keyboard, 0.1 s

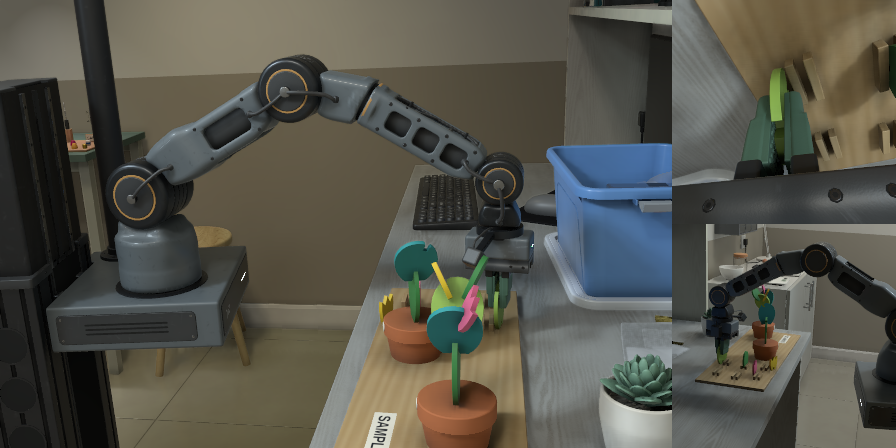R 232 438 1071, 0 100 0, -92 0 38, 6. Base. Camera 498, -1 28 96, 100 5 0

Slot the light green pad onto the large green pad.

> a1 r10 x6
